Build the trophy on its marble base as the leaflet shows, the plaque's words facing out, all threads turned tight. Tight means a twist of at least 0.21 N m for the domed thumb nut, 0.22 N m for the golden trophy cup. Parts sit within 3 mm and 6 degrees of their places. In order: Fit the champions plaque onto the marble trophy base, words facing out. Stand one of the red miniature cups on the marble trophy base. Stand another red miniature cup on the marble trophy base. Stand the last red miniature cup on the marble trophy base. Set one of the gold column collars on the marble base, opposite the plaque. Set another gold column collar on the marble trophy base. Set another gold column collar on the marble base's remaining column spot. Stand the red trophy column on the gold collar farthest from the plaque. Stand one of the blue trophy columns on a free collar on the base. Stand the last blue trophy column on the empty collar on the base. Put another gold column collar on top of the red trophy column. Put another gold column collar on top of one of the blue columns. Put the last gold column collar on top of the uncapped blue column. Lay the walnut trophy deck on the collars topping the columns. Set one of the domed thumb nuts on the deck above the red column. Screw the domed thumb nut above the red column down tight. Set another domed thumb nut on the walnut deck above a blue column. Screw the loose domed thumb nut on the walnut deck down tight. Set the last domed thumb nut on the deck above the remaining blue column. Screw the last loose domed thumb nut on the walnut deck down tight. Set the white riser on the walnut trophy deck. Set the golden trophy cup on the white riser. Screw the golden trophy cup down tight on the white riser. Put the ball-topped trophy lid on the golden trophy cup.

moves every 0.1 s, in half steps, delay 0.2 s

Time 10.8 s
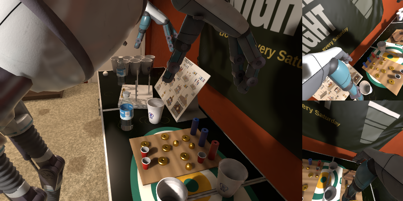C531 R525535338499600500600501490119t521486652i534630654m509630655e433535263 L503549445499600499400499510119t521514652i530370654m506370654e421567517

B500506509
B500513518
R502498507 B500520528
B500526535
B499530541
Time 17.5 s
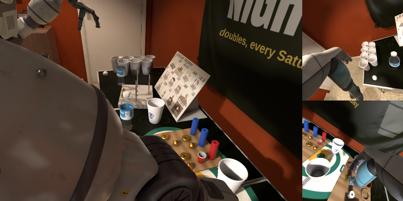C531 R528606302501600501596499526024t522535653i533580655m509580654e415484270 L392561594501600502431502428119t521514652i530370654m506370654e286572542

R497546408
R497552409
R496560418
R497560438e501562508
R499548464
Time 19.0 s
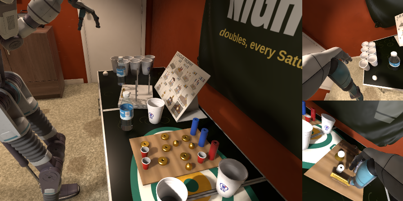C531 R525632268502600501597498525024t522536653i533580655m509580654e414506272 L392561595501600502431502428119t521514652i530370654m506370654e286572542

R496538499
R500518498
R500506500
hold
Rt500502500i500498500m500499500
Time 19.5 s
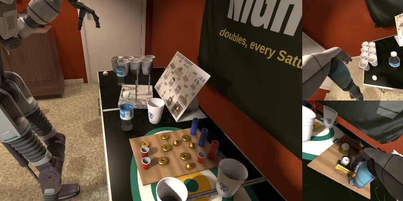C531 R522643267501600501597498524024t522536653i533580655m509580654e412516274 L392561594501600502431502427119t521514652i530370654m506370654e286572542

Rt500506500i500495500m500496500
hold
Rt500505500i500495500m500496500
Rt500505500i500495500m500496500
Rt500505500i500495500m500496500
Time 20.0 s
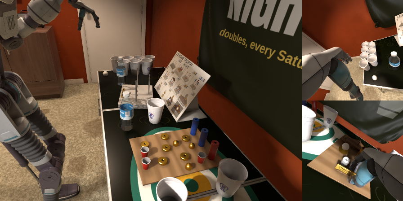C531 R522643267502600501597498524016t522540653i533576655m509577654e412517274 L392561594501600502431502427119t521514652i530370654m506370654e286572542

Rt500505500i500494500m500496500
Rt500505500i500494500m500496500
Rt499505500i500494500m500496500
Rt499500499i500500499m500495500
Rm500495500
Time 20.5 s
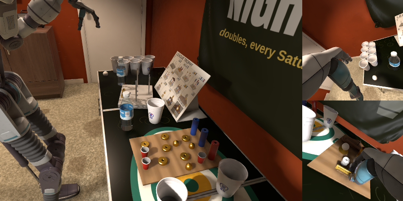C531 R522643267502600501597498524004t522546654i534569655m509571654e412517274 L392561595501600502431502427119t521514652i530370654m506370654e286572542

Rt500507498i499494498m500499499
Rt502517495i498490498m500496497
Rt503526491i498487496m499493495
Rt503526490i497486495m499490495
hold
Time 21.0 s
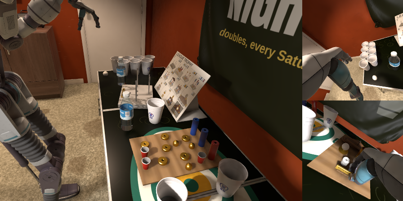C531 R522643267502600501597498524001t521547654i534568655m509569654e412517274 L392561595501600502431502427119t521514652i530370654m506370654e286572542

hold
Ri496485494e492508501
Re484516500
Re480522501
Re480524501
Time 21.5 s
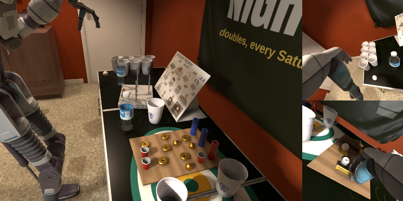C531 R522643267502600501597498524000t522548653i534568655m509568654e412517274 L392561595501600502431502427119t521514652i530370654m506370654e286572542

Re478528503
Re477530505
Re475532506
Re475538508
Re475542510
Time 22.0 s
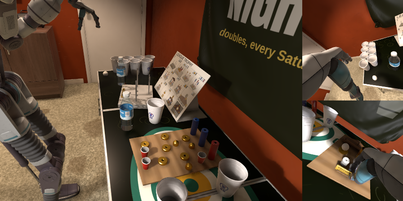C531 R522643267502600501597498524000t521548653i534568655m509568654e406524274 L392561595501600502431502428119t521514652i530370654m506370654e286572542

Re474546514
Re474548516
Re475552520
R500500500e477556523
Re480556527
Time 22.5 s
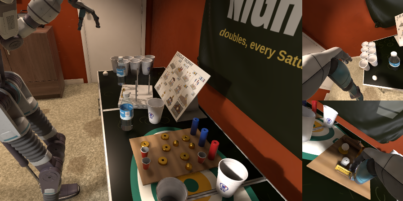C531 R522643267501600501597498524000t521548653i534568655m509568654e400535277 L392561595501600502431502427119t521514652i530370654m506370654e286572542

Re480560533
Re485562536
Rt503523491i497484493e489562540
R500492500e491538525
R500480500e491508505
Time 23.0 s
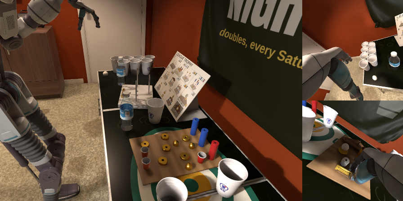C531 R522643267502600501597498524000t521549653i534568655m509568654e395551285 L392561594501600502431502428119t521514652i530370654m506370654e286572542

R502450500
R498422502
R496400515
R489398536500500500500
R481412567
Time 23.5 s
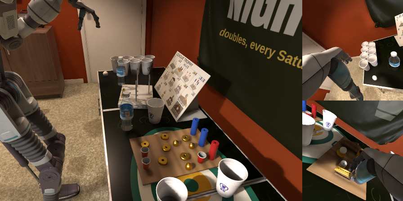C531 R522634267502600501597498524000t521548653i535567655m509569654e391552285 L392561594501600502431502428119t521514652i530370654m506370654e286572542

R474430599502502500500
R470442617502504500500
R469448626
R468450628502502502500
R465450626502502502500
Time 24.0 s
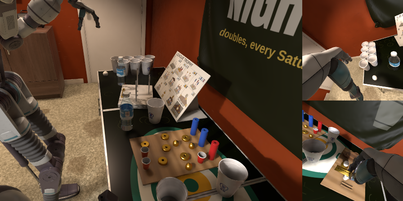C531 R517612286502600500597498522000t521548653i535567655m509569654e378544279 L392561594501600502431502427119t521514652i530370654m506370654e286572542

R465450626502502502500
R468450628502502500500
R468450628502502500500
R468450628502502502500
R468450628502504502500
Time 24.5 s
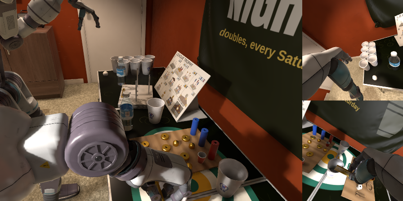C531 R507599320502600500598498520000t521548653i535567655m509569654e372547281 L392561594501600502431502427119t521514652i530370654m506370654e286572542

R468448628t504523492i495484494
R467450626
R467448626500502502500
R468450628
R468450628502502500500
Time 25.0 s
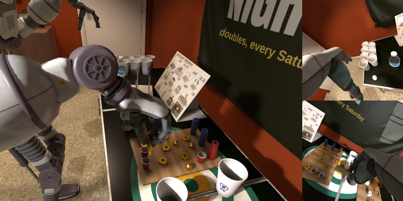C531 R498585353503600501598497517000t521548653i533567655m509569654e378552284 L392561595501600502431502427119t521514652i530370654m506370654e286572542

R467456626502502500500
R467464624502502502500
R467482626502502502500
R468500630502502502500
R466516634500502502500
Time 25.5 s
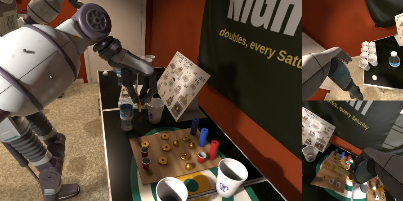C531 R489573386503600501599497514000t521548653i533567655m509569654e400559293 L392561594501600502431502427119t521514652i530370654m506370654e286572542

R464522634500504500500
R462526635
R462528635502502502500
R464528634502502502500
R464528634e525548632
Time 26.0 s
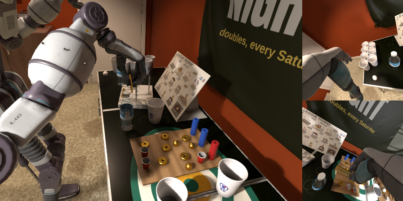C531 R480577420503600501599497511000t521548653i533567655m509569654e417579323 L392561595501600502431502427119t521514652i530370654m506370654e286572542

R464528634500502500500e520538628
R464528634e512532628
R464524634502502500500e504526627
R462528633502504500500e499522623
R464526632e495516620
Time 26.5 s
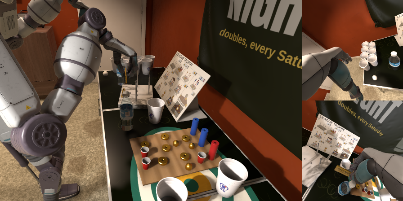C531 R471584456503600501600497509000t521548653i533567655m509569654e422592358 L392561595501600502431502427119t521514652i530370654m506370654e286572542

R464528632502502500500e490510618
R466526632502502500500e486504615
R464530632502502500500e481500612
R468538618502502500500e479496592
R475552594502502500500t505523491i497483492m499491495e475500564
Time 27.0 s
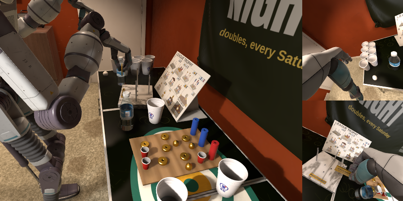C531 R461592491503600501600497506000t521548653i533567655m509569654e421595390 L392561595501600502431502427119t521514652i530370654m506370654e286572542

R484572559e473506526
R492594527e471514492
R499604506e474514471
R502606498e475514465
R501588496e480510471
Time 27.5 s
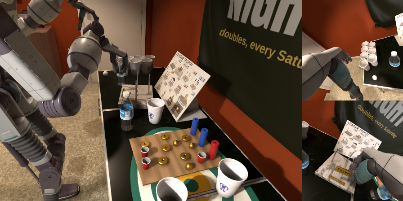C531 R455607513503600501600497504000t521548653i534566655m508569654e415596404 L392561595501600502431502427119t521514652i530370654m506370654e286572542

R501566494e485508478
R501538496e492504487
Re497502492
R502502498
hold
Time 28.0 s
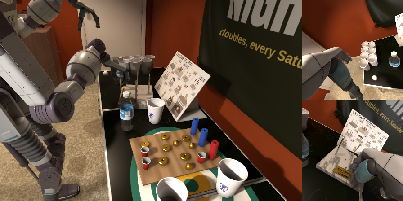C531 R455627512503600501600497505000t521548653i534566655m508569654e410598399 L392561595501600502431502427119t521514652i530370654m506370654e286572542

hold
R500500500
R500502500500502500500
R504506499502506500500t506522492
R510512501502508502500
R512522500502510502500
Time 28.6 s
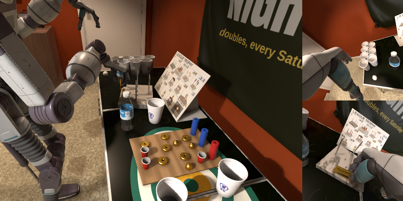C531 R455627512503600502600497504000t521548653i534566655m508569654e410598398 L392561595501600502431502427119t521514652i530370654m506370654e286572542

R512526500504510499500
R508524499504508499500
R506516499
R502508500
hold
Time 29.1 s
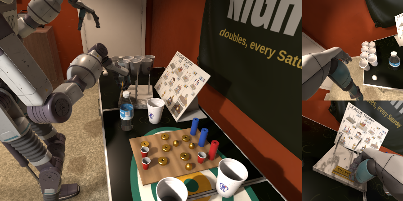C531 R458633512502600504600498496000t521548653i534566655m508569654e408599399 L392561595501600502431502427119t521514652i530370654m506370654e286572542

hold
hold
R500502502502502500500
R502504502
R502506502504502499500
R502508500
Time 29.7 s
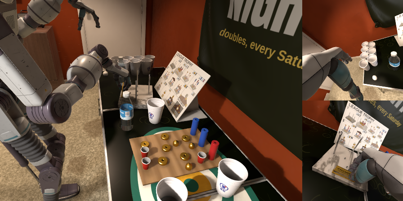C531 R458634513503600505600498495000t521548653i534566655m508569654e407599399 L392561595501600502431502427119t521514652i530370654m506370654e286572542

R500508498
R500506498502500500500
R498504500
R498504500
R496504501
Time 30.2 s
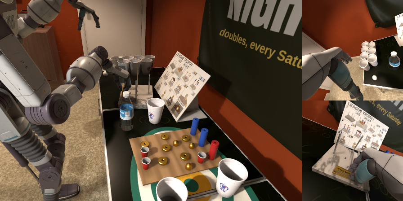C531 R458636513503600507600497494000t521548653i534566655m508569654e406599398 L392561595501600502431502427119t521514652i530370654m506370654e286572542

R496504499
R497504496
R501504496e507500495
R501504496
R502502500498500498500
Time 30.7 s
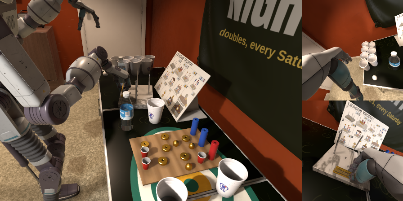C531 R458636512503600507600497494000t521548653i534566655m508569654e406600398 L392561595501600502431502427119t521514652i530370654m506370654e286572542

R500506502494500499500
R501508506492500499500
R501506504494500501500
R500504502496500501500
hold
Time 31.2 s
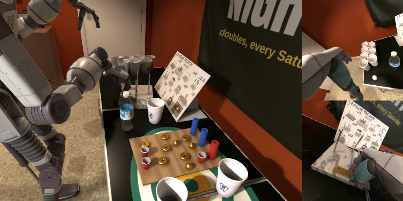C531 R458638512504600504600497494000t521548653i534566655m508569654e407599399 L392561594501600502431502427119t521514652i530370654m506370654e286572542

hold
hold
Rt503511497i498491497m500496499
Rt500499500i500499500m500499500
Ri500501500m500501500
hold
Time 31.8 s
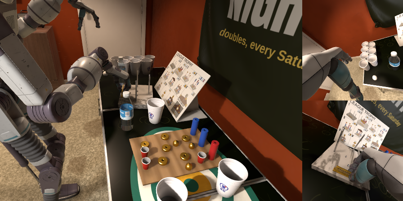C531 R458638513503600502600497494000t521548654i534567655m508569654e407599400 L392561595501600502431502427119t521514652i530370654m506370654e286572542

Rt500500499i500501500m500501500
Ri500501500m500502500
Rt500495500i500506500m500505500
Rt500491500i500510499m500510500
Rt500493500m500507500
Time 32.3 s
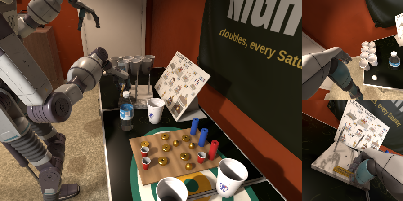C531 R458638512503600502600497494004t521545653i534569655m508571654e407599400 L392561595501600502431502427119t521514652i530370654m506370654e286572542

Rt500497500i500505500m500503500
hold
Rm501498500
R500494500
R500482500
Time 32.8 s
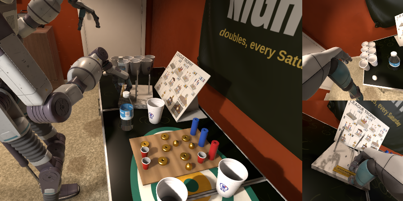C531 R458638512503600502600497494019t521538653i534578655m508578654e407599400 L392561595501600502431502427119t521514652i530370654m506370654e286572542

R500458500
R500426500e516492510
R502398498e524488515
R503382493e527488520
R507386475498498500500t500497500i500503500m500503501e529490508
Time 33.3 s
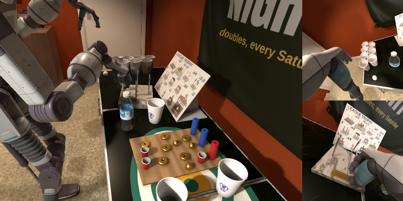C531 R458627512504600503600496494018t521538653i534578655m509577654e408598401 L392561595501600502431502427119t521514652i530370654m506370654e286572542

R515398451498496500500t500494500i500506500m500507501e534492483
R525414422498492500500t500490500i500509500m500510500e536494453
R532430397498490502500t500489500i500511500m500511500e534496425
R534440384498490502500e534494408
R536442382498490502500e533490404
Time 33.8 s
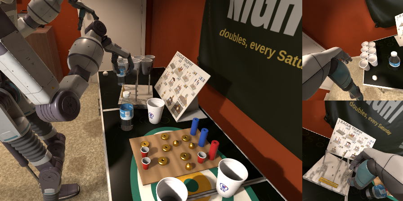C531 R462600500504600503600496499033t521531653i534585655m509585655e416596398 L392561595501600502431502428119t521514652i530370654m506370654e286572542

R536442382498490500500e529486405
R536442382498490500500e527484405
R536446382498490500500e525480404
R536452382498490502500e518476400
R536470384498490500500e505474390
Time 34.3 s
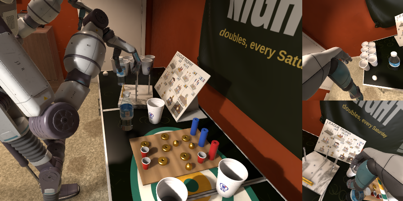C531 R471585470503600503600497508045t521525653i534591655m510591655e424593373 L392561595501600502431502428119t521514652i530370654m506370654e286572542

R535500388498490500500e485472377
R533534390498490500500e463472366
R533556392498490500500e446466358
R531574393498490500500e437456357
R532576395500492500500e436446364
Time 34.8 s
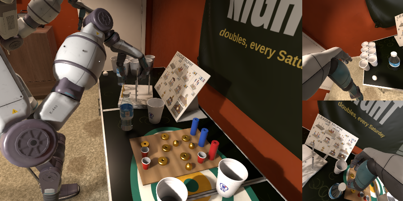C531 R481584440502600502598498518045t521525653i534591655m510591655e423587343 L392561595501600502431502428119t521514652i530370654m506370654e286572542

R532578395500492500500
R533578392500490500500
R531578393500490500500
R532576395500490498500
R529578403500492498500
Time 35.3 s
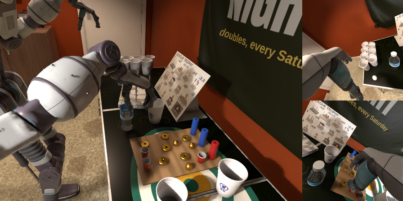C531 R489604412501600501596499527045t521525653i534591655m510591655e407573309 L392561595501600502431502428119t521514652i530370654m506370654e286572542

R524580416500492500500
R518570441500494500500
R511554466
R504534487e493498495
Re500498498
